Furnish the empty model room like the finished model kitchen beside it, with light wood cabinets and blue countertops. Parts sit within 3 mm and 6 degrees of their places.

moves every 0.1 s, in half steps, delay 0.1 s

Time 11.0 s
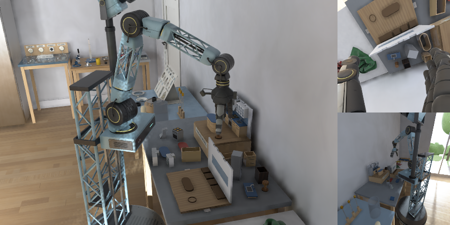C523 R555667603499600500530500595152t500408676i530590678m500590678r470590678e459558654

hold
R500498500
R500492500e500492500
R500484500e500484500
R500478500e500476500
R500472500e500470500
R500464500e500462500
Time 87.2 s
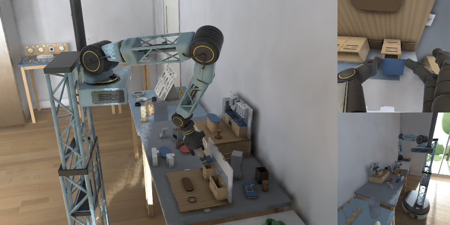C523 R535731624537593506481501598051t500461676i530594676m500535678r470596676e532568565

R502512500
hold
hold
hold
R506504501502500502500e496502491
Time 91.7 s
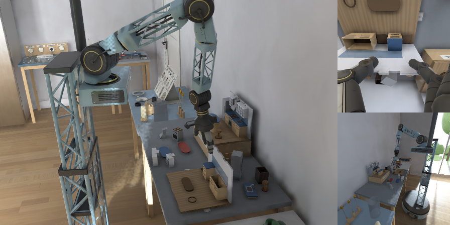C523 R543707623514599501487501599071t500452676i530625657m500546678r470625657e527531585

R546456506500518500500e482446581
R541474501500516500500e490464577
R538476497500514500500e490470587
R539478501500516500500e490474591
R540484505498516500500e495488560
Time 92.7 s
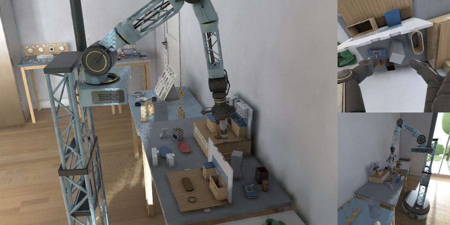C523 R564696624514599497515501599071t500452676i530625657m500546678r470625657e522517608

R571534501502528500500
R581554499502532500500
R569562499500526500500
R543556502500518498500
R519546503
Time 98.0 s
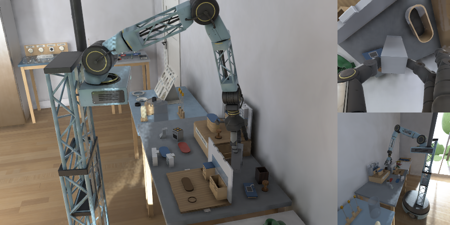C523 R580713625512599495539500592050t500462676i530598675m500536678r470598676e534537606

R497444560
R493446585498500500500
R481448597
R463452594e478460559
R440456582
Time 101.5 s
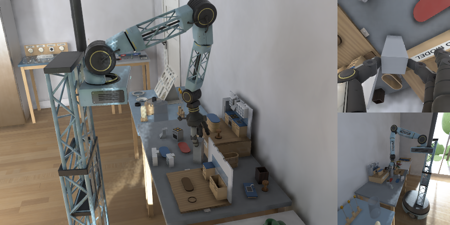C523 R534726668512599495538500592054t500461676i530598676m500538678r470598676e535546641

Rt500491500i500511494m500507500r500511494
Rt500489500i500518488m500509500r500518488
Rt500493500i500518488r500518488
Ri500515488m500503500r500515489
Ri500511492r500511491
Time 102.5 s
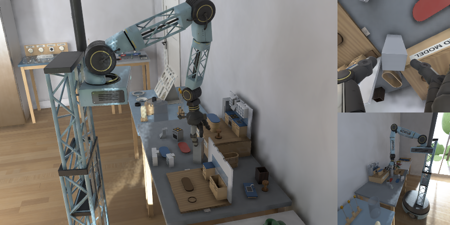C523 R534722668513599495538500592080t500448676i530624658m500551678r470620661e533541642

R534432455500494502500t500487500m500512500
R544436441501492504500t500487500m500512500r500503497
R539452448501492504500t500487500m500512500
R528470464t500490500m500509500r500503497
R520482474498496502500m500506500r500503497
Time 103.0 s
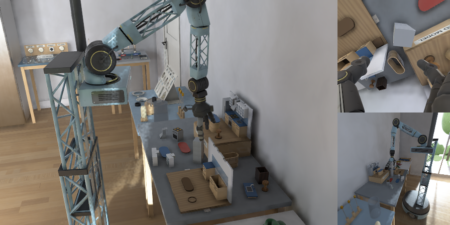C523 R542707657511599496534500594115t500430676i530624657m500568678r470618663e524524642

R520484474r500503497e477484541
R520482476500496500500
R519484472r500505496e500488469
R521484470500496502500r500506495e511490429
R521486470e519494405
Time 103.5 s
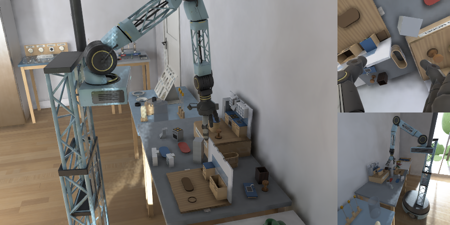C523 R547702651510599497531500595126t500425676i530624657m500574678r470616665e520519646

R521488470500496502500r500505496e516496412
R521488472500496500500r500505496e509498427
R522488474500496502500r500505496e505498438
R523488471500496502500r500503497e503498440
R536492453500494502500e508504423
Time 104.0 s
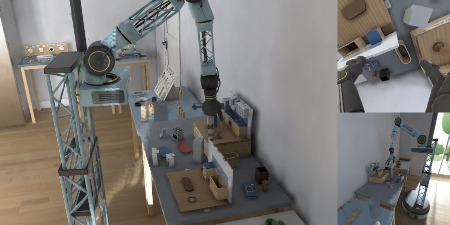C523 R553699643509600497527501596127t500424676i530624657m500574678r470622659e523518625

R552498429500490502500e510514402
R564510415503490504500r500501499e515530394
R565526413503490504500e518548389
R564544417501488504500e523564392
R561556422501488504500e525576402
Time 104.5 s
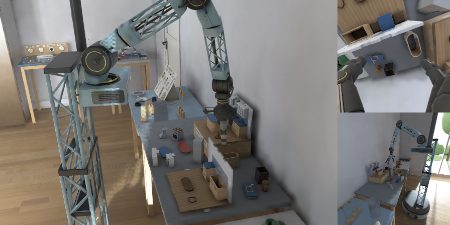C523 R565700627506600499520500598127t500424676i530624657m500574678r470624657e526524601

R556566427501490504500e523582416
R552572431500492502500e521588427
R549576436500492500500
R547578436500492500500
R548582438500492502500
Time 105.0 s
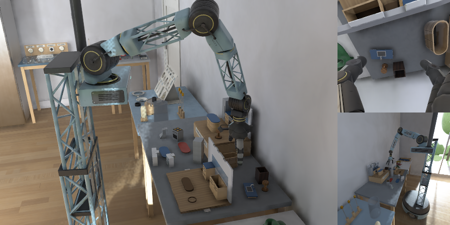C523 R579717608502600499511500599127t500424676i530624657m500574678r470624657e531546579

R546584439500492502500
R539578448500492500500
R530568462
R518554478500498498500
R507540493
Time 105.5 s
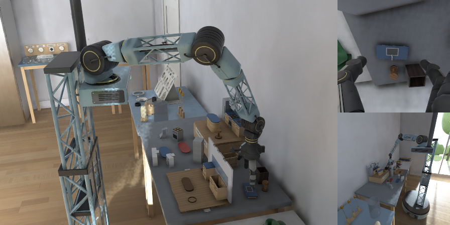C523 R590737594499600500504500600127t500424676i530624657m500574678r470624657e533570567

R500524500
hold
hold
hold
R500512500
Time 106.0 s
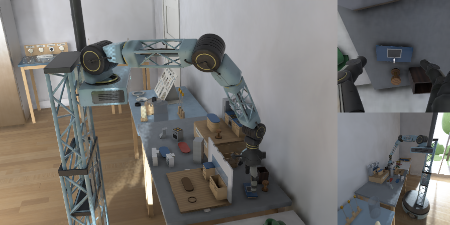C523 R591743593500600500504500600127t500424676i530624657m500574678r470624657e534576567

R498526502
R496540503
R498542502500498500500
R498542500
R498538500
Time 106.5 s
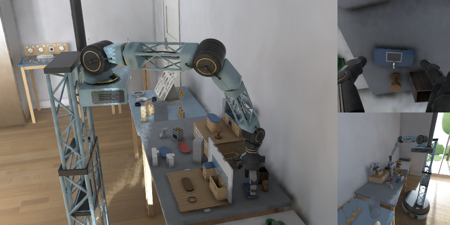C523 R590750593500600500504500600127t500424676i530624657m500574678r470624657e535582569

R500532500e502532502
R500522502e503524504
R500512500e500510502
Re502502502
hold
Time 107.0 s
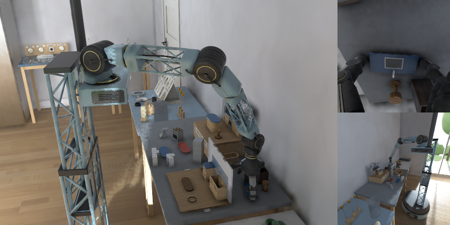C523 R590757594500600500503500600127t500424676i530624657m500574678r470624657e535588569

hold
R500502500
R500500500
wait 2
Rt500503500m500496500
Rt500505500m500495500
Rm500495500
Rm500494500
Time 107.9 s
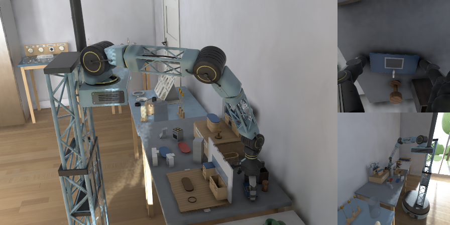C523 R590757593500600500503500600123t500426676i530624657m500572678r470624657e536588569

Rm500494500
Rt500502500m500494500
Rt500503500m500494501
R500500500t500504500m500494501
Rt500504500m500494501
Rt500504500
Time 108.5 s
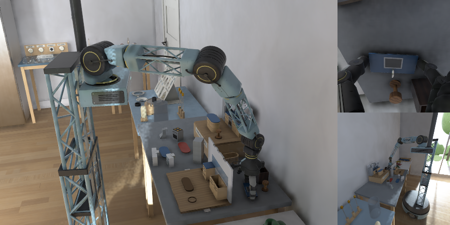C523 R590757594500600500503500600111t500431676i530624657m500564678r470624657e536588569

Rt500500501m500498500
R500500500498500500500t500503501i500497503m500492501r500497502
Rt500507501i500493506m500486501r500493506
Rt500509500i500493506m500484500r500492506
Rt500510500i500492506m500484500r500492506
R500498498i500492506r500492506
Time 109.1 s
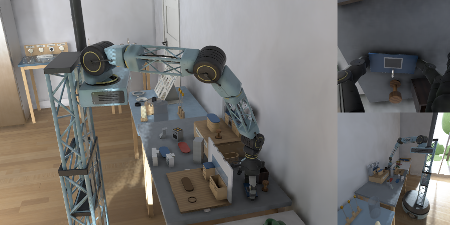C523 R590757594500600500503500600107t500432676i530618662m500563678r470617663e536588569

R500492500i500492506r500492505
R500484500i500492505r500492505
R500474502i500492505r500492505
R500462500i500492505r500492505
R500460500i500492505r500492504
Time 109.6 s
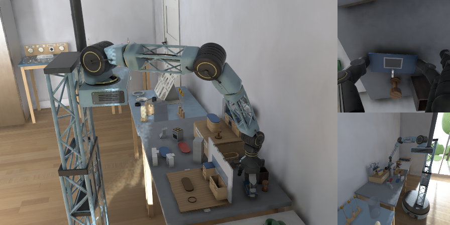C523 R590753594500600500503500600107t500432676i530606670m500563678r470606670e536585570

R500466500i500492504r500491504e494474487
R500480500r500492504e494484489
R500492500
Ri500496501
hold
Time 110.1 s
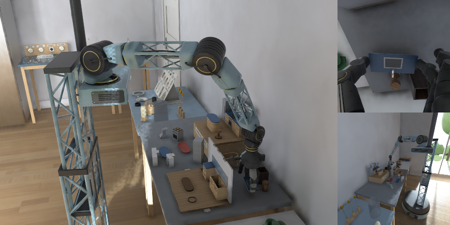C523 R590747594500600500503500600107t500433676i530597675m500563678r470595676e535579568

hold
R500484498
R500466500
R500442500
R498426500
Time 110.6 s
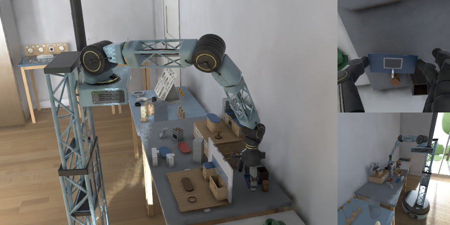C523 R590743594500600500503500600107t500432676i530594676m500562678r470594676e534576568

R498408500
R492398501
R478394504e468406483
R460398505500498502500
R440410507500496502500
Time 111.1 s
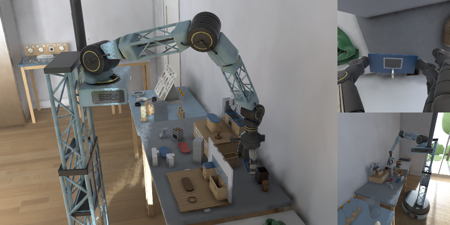C523 R586716594500600499503501600107t500432676i530594676m500562678r470594676e528550565

R425422510500494500500
R411438512500492500500
R401450512500492500500
R395466513500492502500
R395480513500492502500e479444528
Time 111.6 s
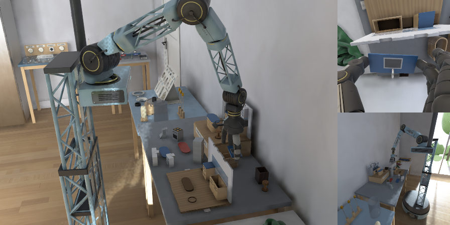C523 R563700597502600500496501600107t500432676i530594676m500562678r470594676e519527570

R397500515500492502500e492458542
R403516512500494500500e507474562
R429520511500496500500e513488561
R459516508500496502500e514500542
R478510502e510502531
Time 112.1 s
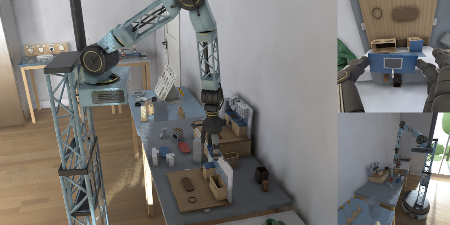C523 R543702600502600500492500600107t500432676i530594676m500562678r470594676e519520582

R482510499e512502534
R482510503e512502545
R483510505e515502556
R481512506500498500500e519504578
R482512503e521506602
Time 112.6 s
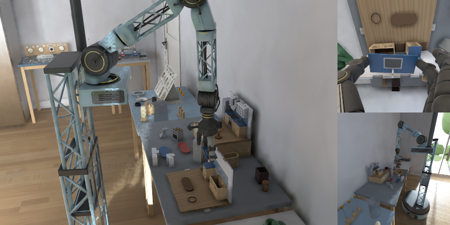C523 R539705600501600500491500600107t500432676i530594676m500562678r470594676e522520594

R482510503e518510609
R484508503498498500500e513512591
R484508501e509514572
R478516502e513524571
R460534505500498500500e521544582
